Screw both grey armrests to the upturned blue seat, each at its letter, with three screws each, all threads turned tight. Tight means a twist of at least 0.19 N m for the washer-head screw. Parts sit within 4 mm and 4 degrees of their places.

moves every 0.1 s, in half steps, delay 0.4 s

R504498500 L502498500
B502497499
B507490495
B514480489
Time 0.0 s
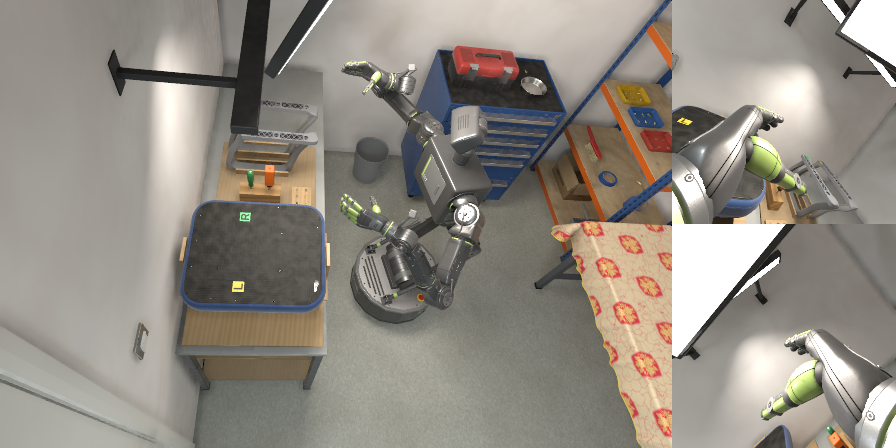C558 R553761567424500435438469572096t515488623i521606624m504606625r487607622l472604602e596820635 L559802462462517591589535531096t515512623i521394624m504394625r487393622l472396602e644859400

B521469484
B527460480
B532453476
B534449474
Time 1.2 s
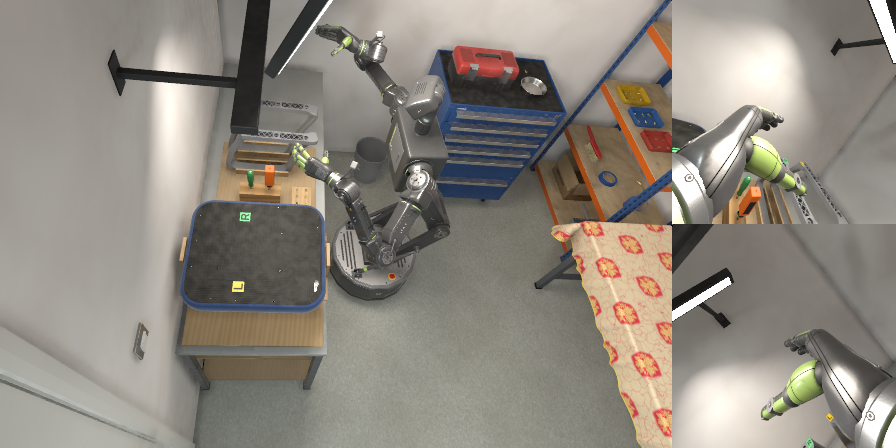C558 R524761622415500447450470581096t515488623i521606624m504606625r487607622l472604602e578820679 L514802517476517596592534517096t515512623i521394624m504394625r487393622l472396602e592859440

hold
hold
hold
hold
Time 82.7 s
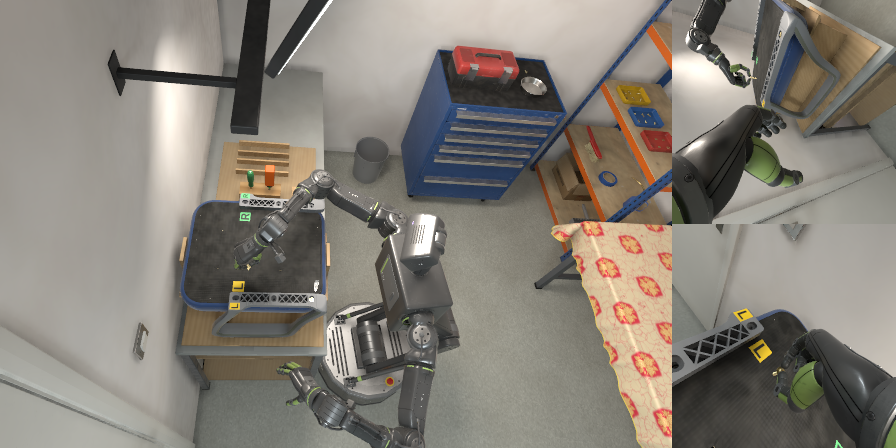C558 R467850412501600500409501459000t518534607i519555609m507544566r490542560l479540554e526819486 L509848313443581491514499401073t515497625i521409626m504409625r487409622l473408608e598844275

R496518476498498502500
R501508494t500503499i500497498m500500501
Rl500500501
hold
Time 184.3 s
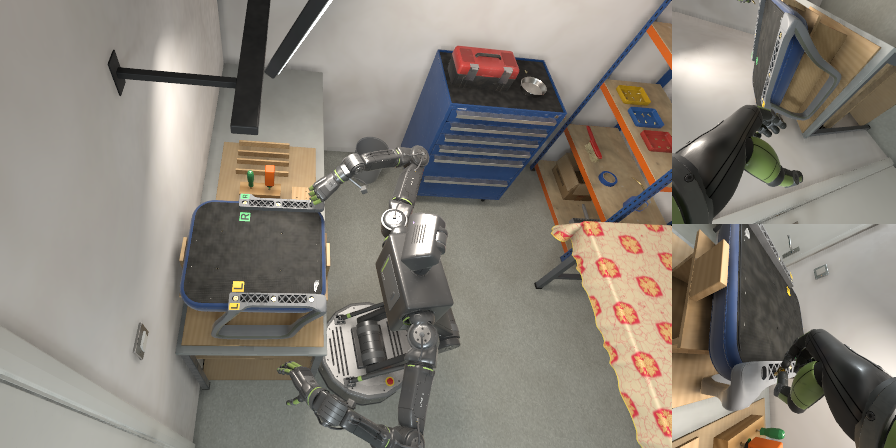C558 R525850491454587515444485419000t517534607i519555608m507544566r490542559l478541553e625825535 L509848313443581491514499401073t515497625i521409626m504409625r487409622l473408608e597844275

R496498502487526487500
R496500502487524487500
R496500502489524487500
R496500502489526487500
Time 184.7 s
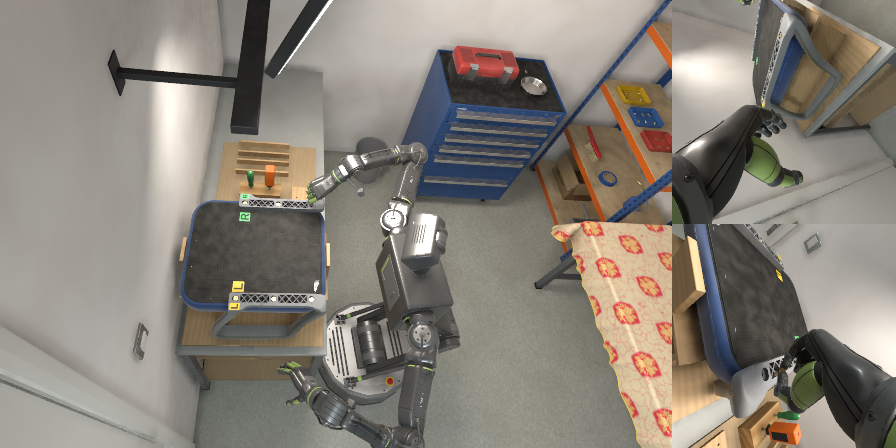C558 R524850491466593516428485432000t517534607i519555608m507544566r490542559l478541553e622821535 L509848313443581491514499401073t515497625i521409626m504409625r487409622l473408608e597844275

R496500500489526487500
R496500500489526487500
R498500502489526487500
R498502502487526487500
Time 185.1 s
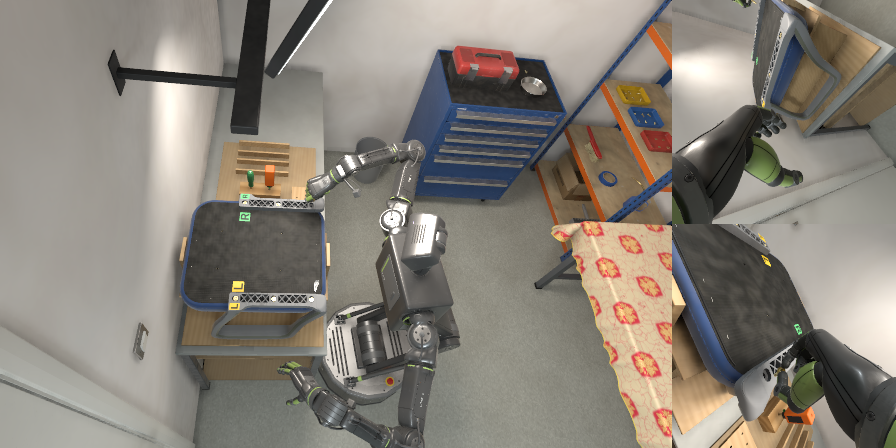C558 R523851492478597513415487448000t518534606i519555609m507544566r490541559l478541553e619818535 L509848313443581491514499401073t515497625i521409626m504409625r487409622l473408608e597844275

R498502502487524487500
R496500502489524487500
R498500502493520489500
R498500502495514492500
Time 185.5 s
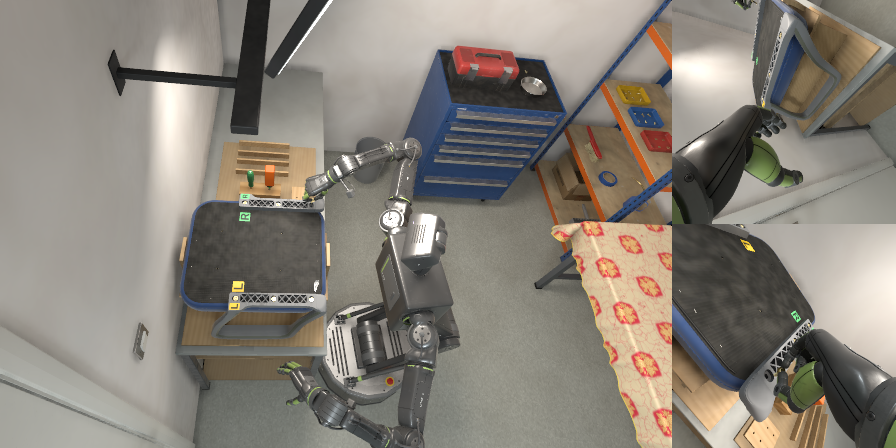C558 R523851492490599508406493467000t518534606i519555609m507544566r490541559l478541553e615816536 L509848313443581491514499401073t515497625i521409626m504409625r487409622l473408608e597844275

R500500500496508496500
hold
hold
hold
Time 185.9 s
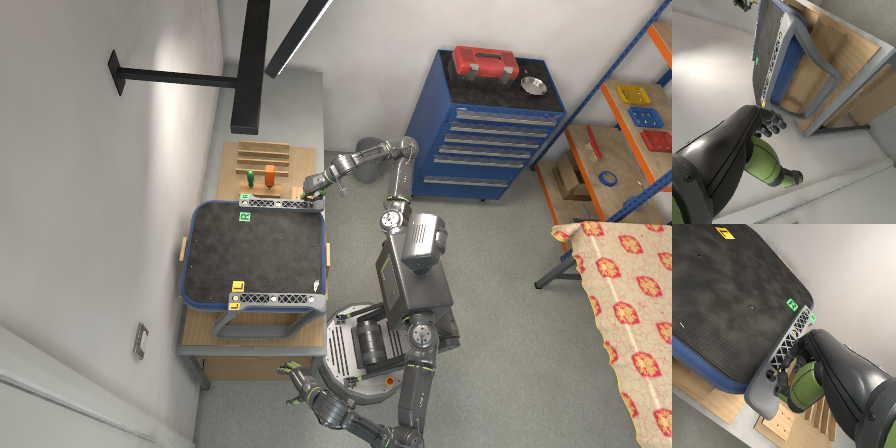C558 R523852492499600502402499483000t518534606i519555609m507544566r490541559l478541553e611815536 L509848313443581491514499401073t515497625i521409626m504409625r487409622l473408608e597844275

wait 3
R502500500496500500500
R502502502490500499500
R502504502490500501500
R502504500490498501500
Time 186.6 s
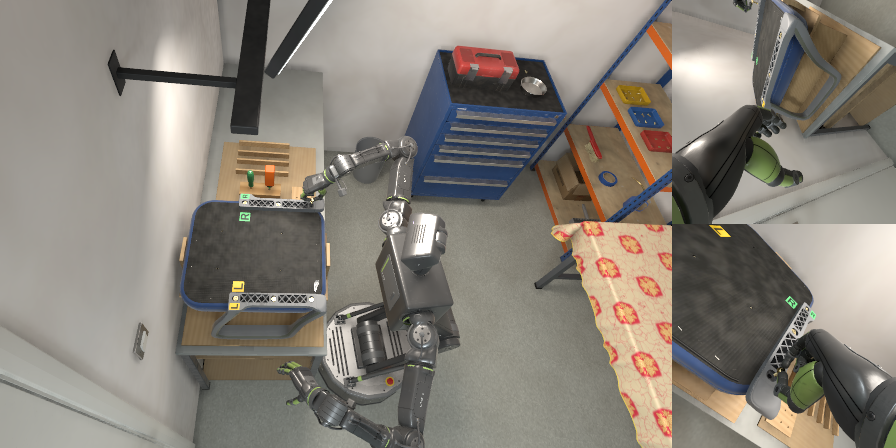C558 R523852492500600500401500485000t518534606i519555609m507544566r490541559l478541553e610815536 L509848313443581491514499401073t515497625i521409626m504409625r487409622l473408608e597844275

R502504500490498499500
R502504500490500499500
R502506500
R502510500
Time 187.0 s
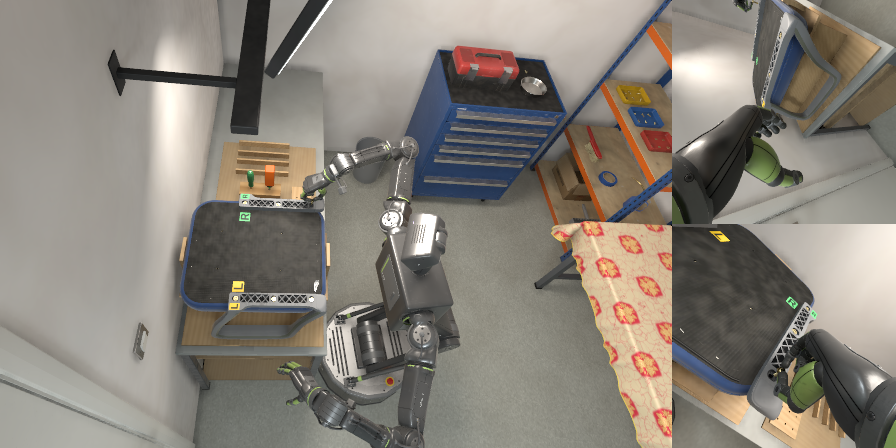C558 R523852492500600495401500485000t518534606i519555609m507544566r490541559l478541553e612815536 L509848313443581491514499401073t515497625i521409626m504409625r487409622l473408608e597844275

R500514500
R500516500
R500514498
R500512496
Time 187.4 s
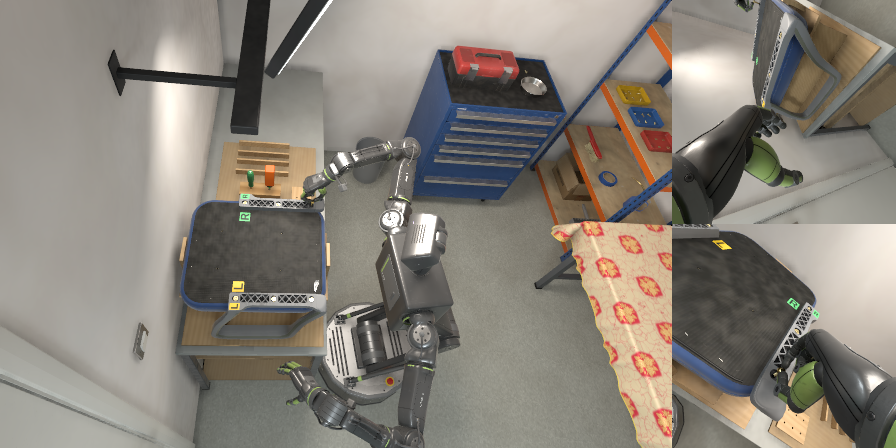C558 R523854491501599489401499485000t518534606i519555609m507544566r490541559l478541553e614816536 L509848313443581491514499401073t515497625i521409626m504409625r487409622l473408608e597844275

R500514496
R500514498
R502516498
R502518500t500502500
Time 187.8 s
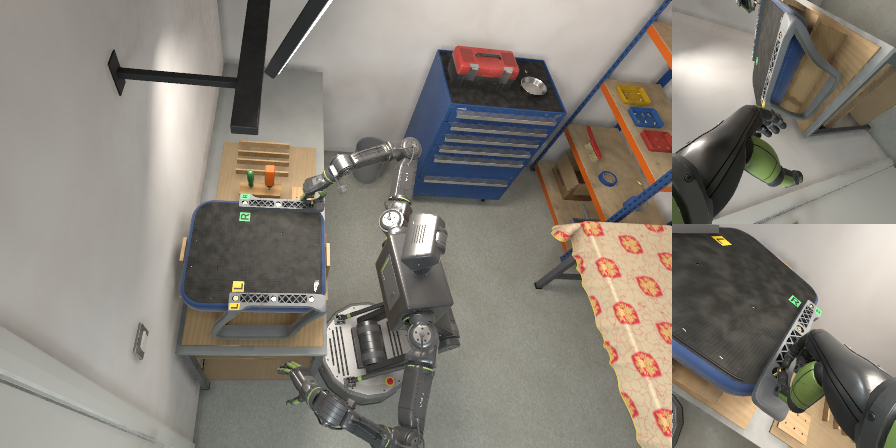C558 R523856491500599489401498485000t518535606i519555608m507544566r490541559l478541553e614815536 L509848313443581491514499401073t515497625i521409626m504409625r487409622l473408608e597844275

hold
hold
hold
hold
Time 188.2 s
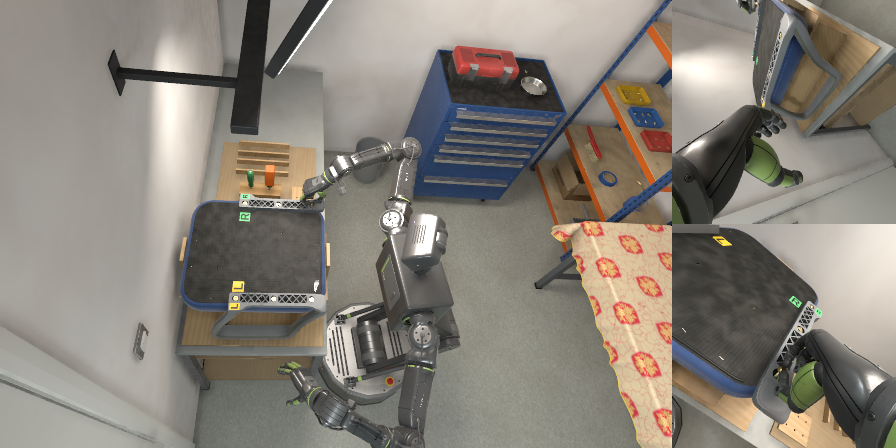C558 R523857491499599489401498485000t518536605i518557608m507544566r490541559l478541553e614815536 L509848313443581491514499401073t515497625i521409626m504409625r487409622l473408608e597844275

hold
R504510500
R504506500t500500502i501494498
R504504500
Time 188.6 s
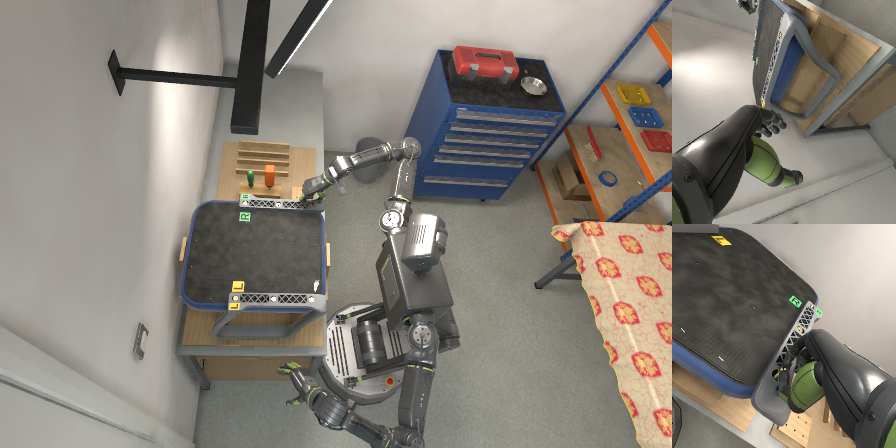C558 R522857491499599489401498485000t517536604i518557608m507544566r490541559l478541553e614815536 L509848313443581491514499401073t515497625i521409626m504409625r487409622l473408608e597844275

R504502500
R506502501
R506502501
hold
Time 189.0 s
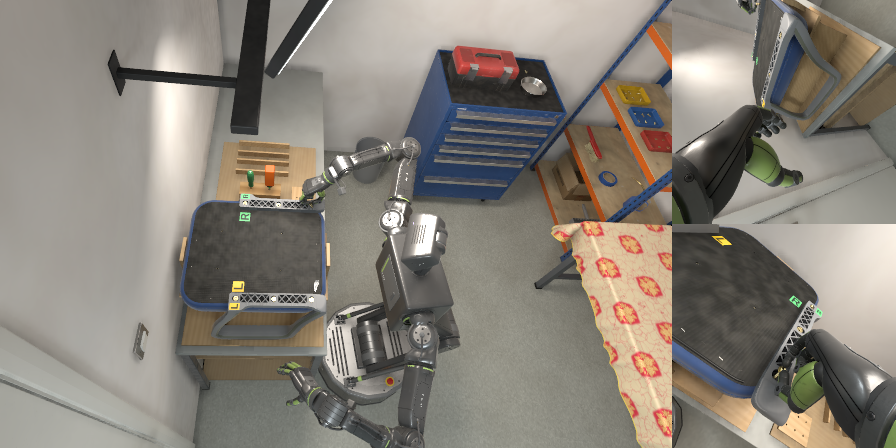C558 R522857491500599489401498485000t517536604i518557608m507544566r490541559l478541553e614815536 L509848313443581491514499401073t515497625i521409626m504409625r487409622l473408608e597844275

hold
hold
hold
hold
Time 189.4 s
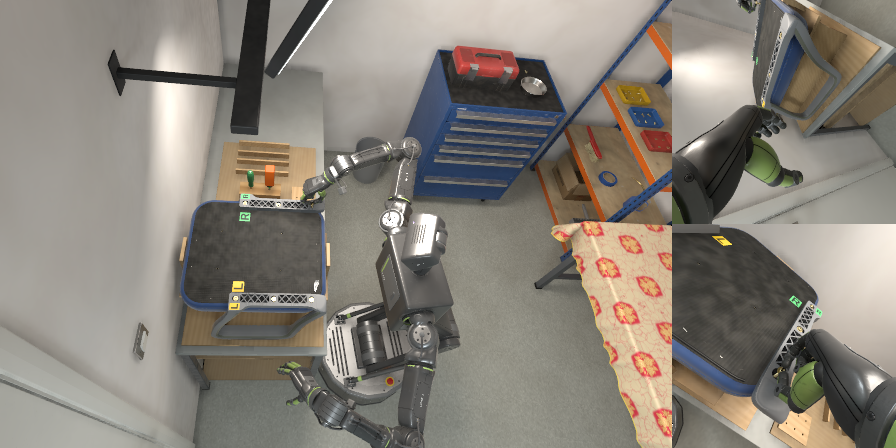C558 R523857491500599489401498485000t517534606i519555608m507544566r490541559l478541553e614815536 L509848313443581491514499401073t515497625i521409626m504409625r487409622l473408608e597844275

R502502500
hold
R504500500
hold
R502498500t501503499
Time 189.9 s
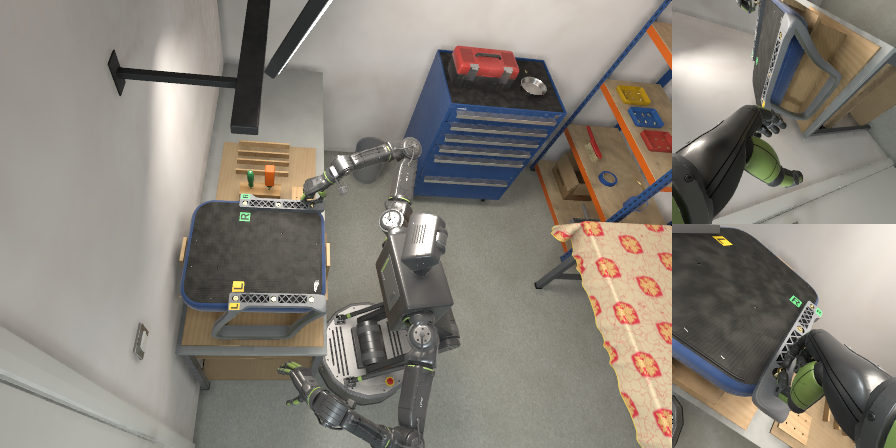C558 R523857491500599489401498485000t517534606i519555608m507544566r490541559l478541553e614815535 L509848313443581491514499401073t515497625i521409626m504409625r487409622l473408608e597844275

R502496500
R500494500
R498490500
hold
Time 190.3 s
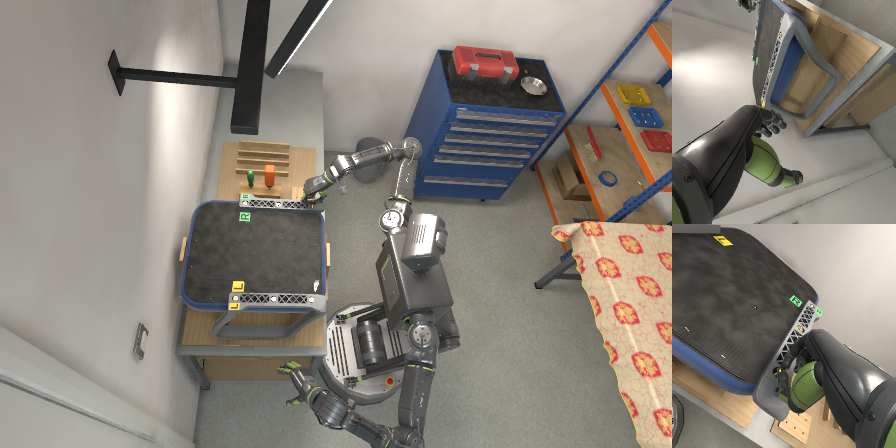C558 R524857491500599489401499485000t517534607i519555608m507544566r490541559l478541553e615815535 L509848313443581491514499401073t515497625i521409626m504409625r487409622l473408608e597844275

hold
hold
hold
hold
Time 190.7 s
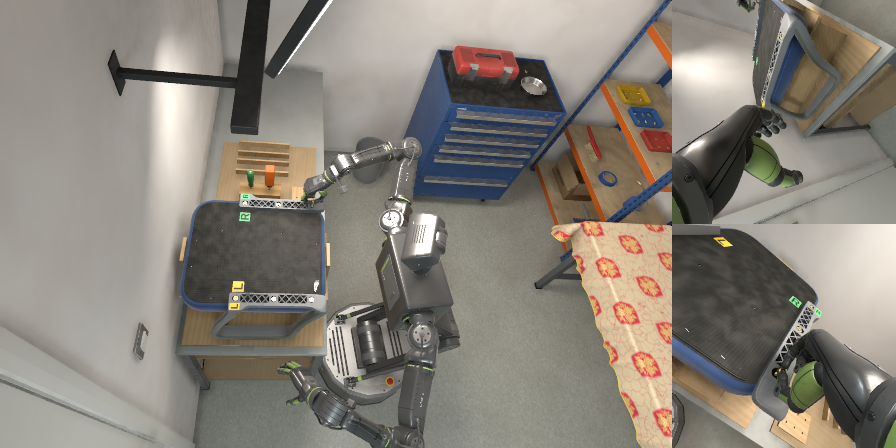C558 R524855491500599489401499485000t518534607i519554608m507544566r490541559l478541553e614815535 L509848313443581491514499401073t515497625i521409626m504409625r487409622l473408608e597844275

R500500500
R500502500
R502504500
R502504500
R500502500
R500502500
R500504500
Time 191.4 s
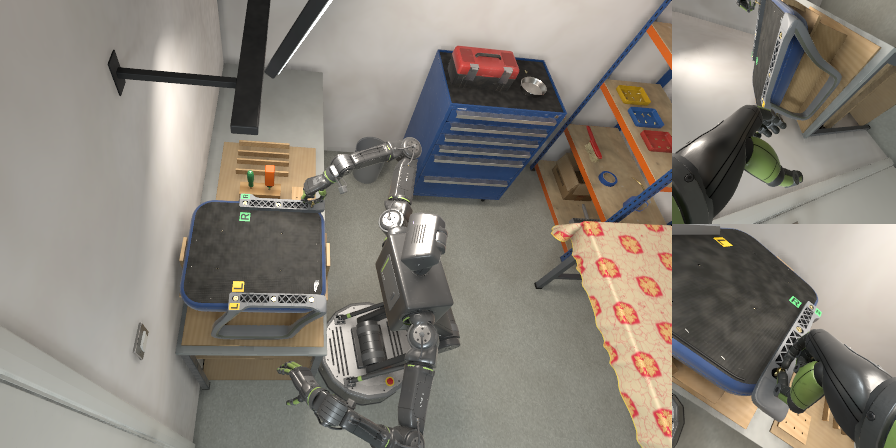C558 R524856491501599489401499485000t518534607i519554608m507544566r490541559l478541553e614815535 L509848313443581491514499401073t515497625i521409626m504409625r487409622l473408608e597844275

hold
hold
hold
hold
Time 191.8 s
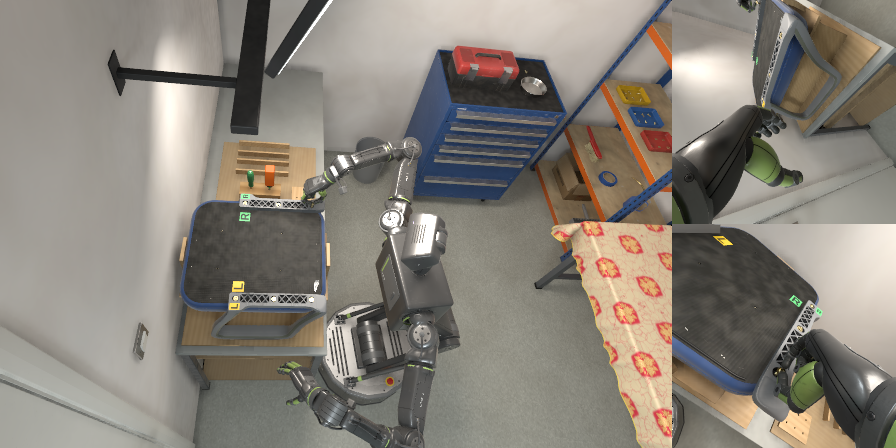C558 R524857491500599489401499485000t518534607i519554608m507544566r490541559l478541553e614815535 L509848313443581491514499401073t515497625i521409626m504409625r487409622l473408608e597844275

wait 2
R500502500
R500506500
R500506498
R500504498
R498502500
R496502500
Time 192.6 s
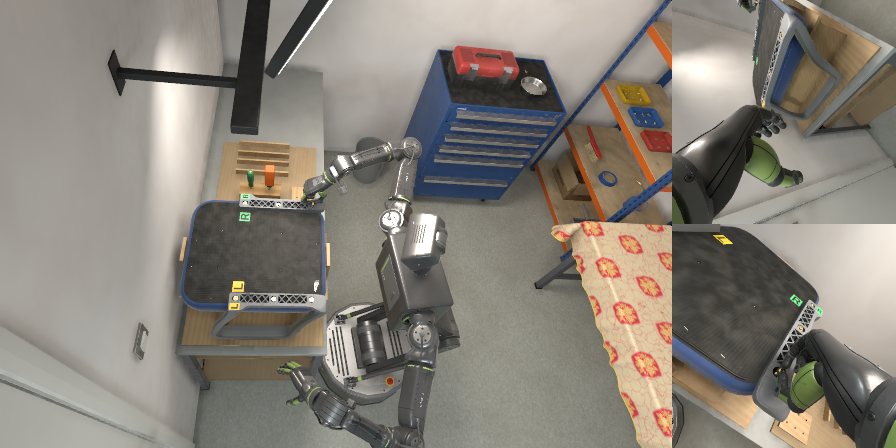C558 R524858491501599489401499485000t518534607i519554608m507544566r490541559l478541553e614815535 L509848313443581491514499401073t515497625i521409626m504409625r487409622l473408608e597844275

R496500500
R496498500t500504498i500498499
hold
hold
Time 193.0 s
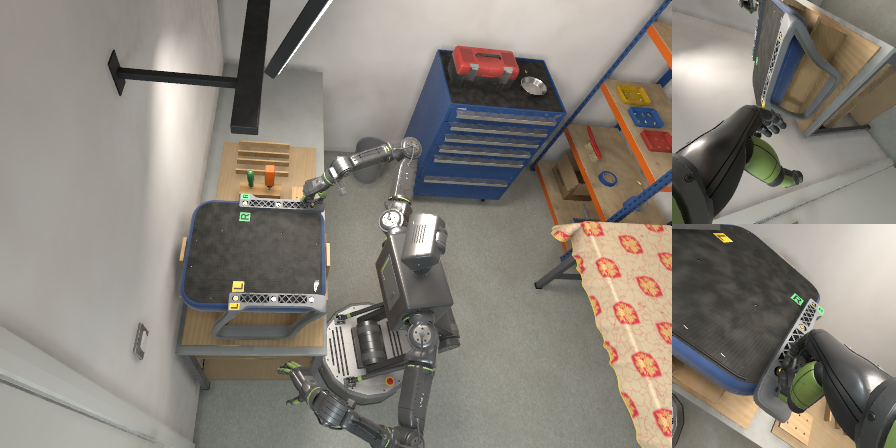C558 R523859491501599489401499485000t518534607i519554608m507544566r490541559l478541553e614815535 L509848313443581491514499401073t515497625i521409626m504409625r487409622l473408608e597844275

hold
hold
hold
R500498500
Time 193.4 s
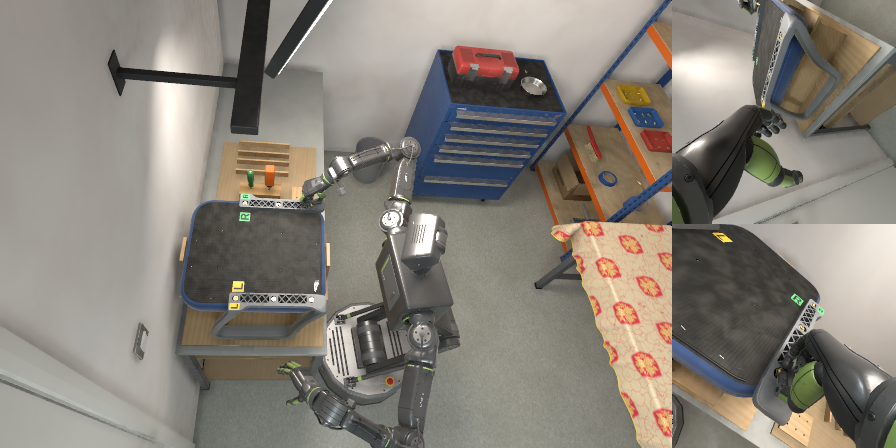C558 R523859491501599489401499485000t517534606i519555608m507544566r490541559l478541553e613815536 L509848313443581491514499401073t515497625i521409626m504409625r487409622l473408608e597844275

R498498500
R496498500
R496498500
R496500500
Ri501496498
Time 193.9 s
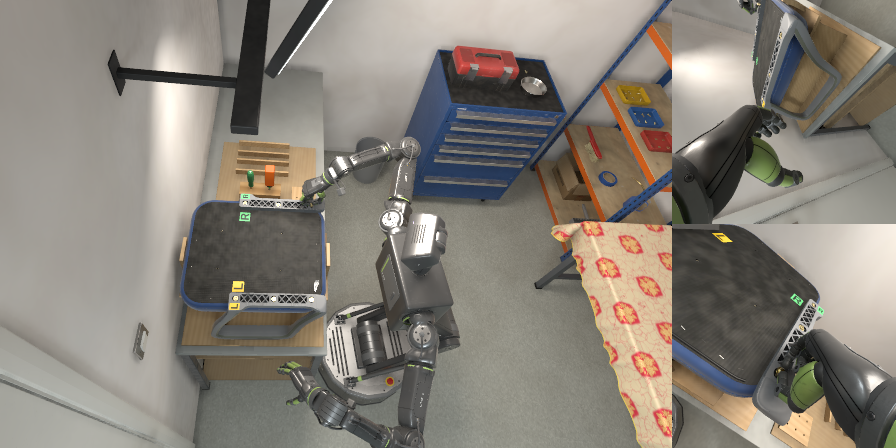C558 R523859491501599489401499485000t517535606i519555608m507544566r490541559l478541553e613815536 L509848313443581491514499401073t515497625i521409626m504409625r487409622l473408608e597844275

hold
R500498498
hold
hold
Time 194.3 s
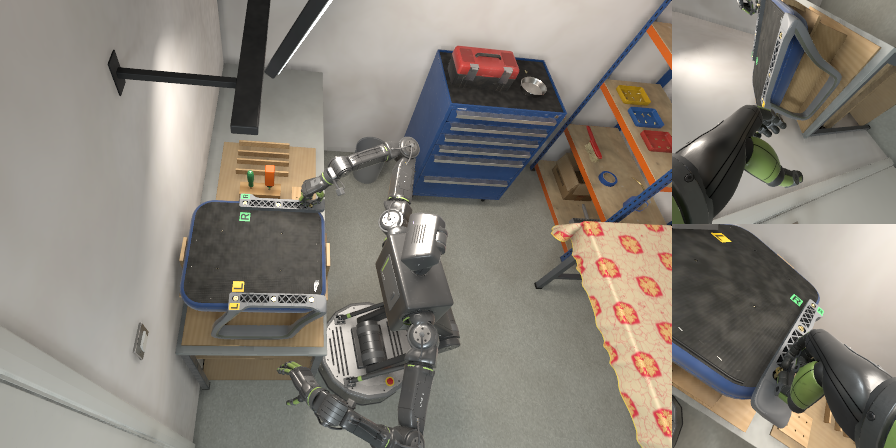C558 R522859491500599489401499485000t517535606i519555609m507544566r490541559l478541553e612816536 L509848313443581491514499401073t515497625i521409626m504409625r487409622l473408608e597844275

hold
R498500500
hold
R498500500
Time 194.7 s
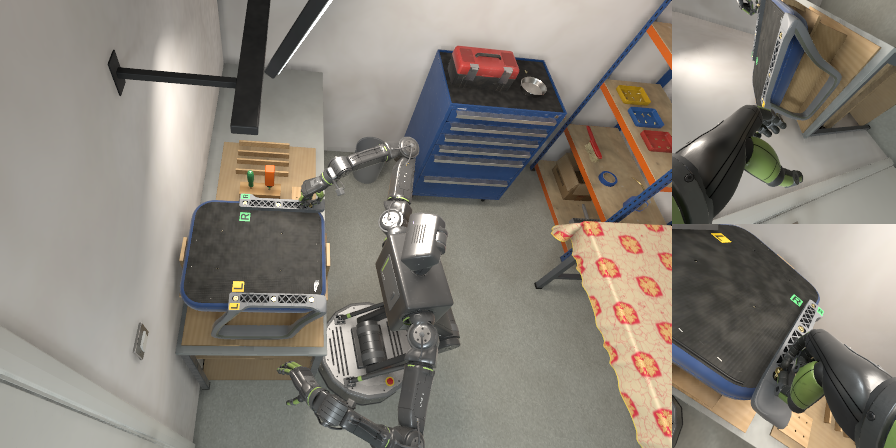C558 R522859491500599489401499485000t517535606i519555609m507544566r490541559l478541553e612816536 L509848313443581491514499401073t515497625i521409626m504409625r487409622l473408608e597844275

Rt500504499i500498499
R502500500i500499499
R504500500
Ri500499500
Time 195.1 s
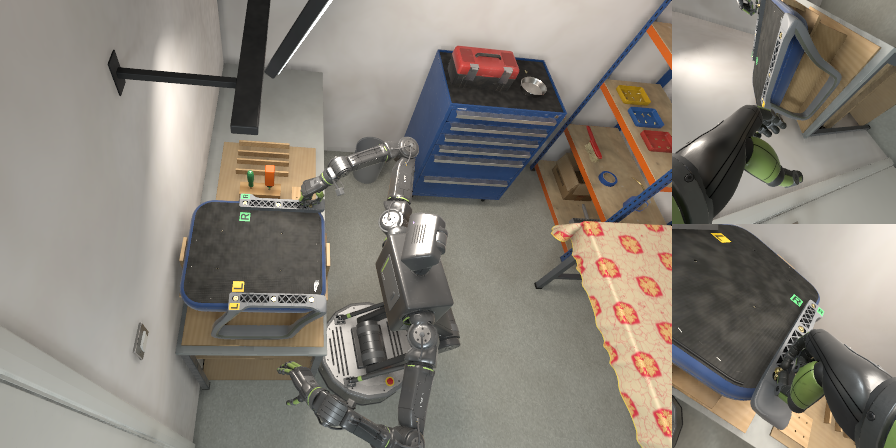C558 R521859491501599489401499485000t517535606i519552607m507544566r490541559l478541553e612816536 L509848313443581491514499401073t515497625i521409626m504409625r487409622l473408608e597844275

hold
hold
R496492502
R488482501m500500501r500500501l501499501
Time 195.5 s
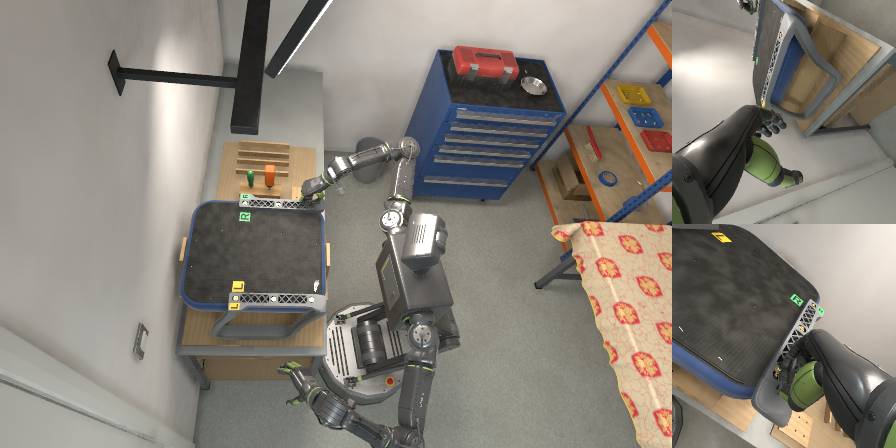C558 R522859491500599489401499485000t517538605i519551606m507544566r490541559l478541553e612816536 L509848313443581491514499401073t515497625i521409626m504409625r487409622l473408608e597844275

R474482500i500499500
R458492498r500500501
R462508499m500500501
R478520500t500502499i500498499
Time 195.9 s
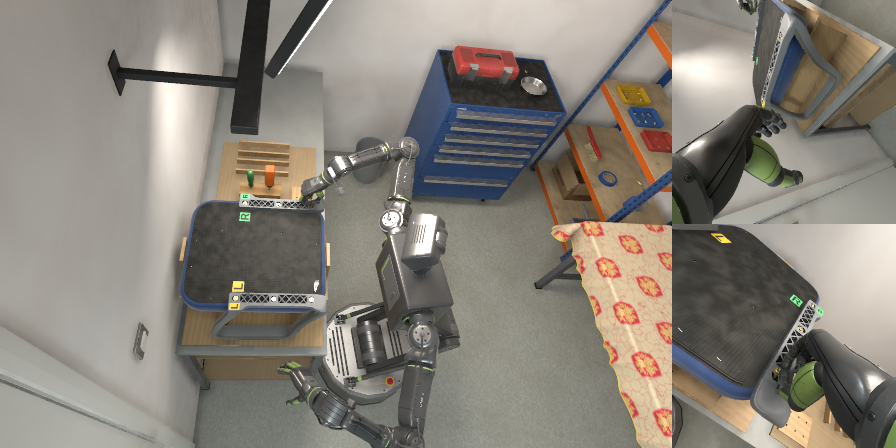C558 R521858491500599489401499485000t517538605i519551607m507544566r490541559l478541553e612816536 L509848313443581491514499401073t515497625i521409626m504409625r487409622l473408608e597844275

R494516499
Rm499500500
R502498498t500502500i500499500
hold
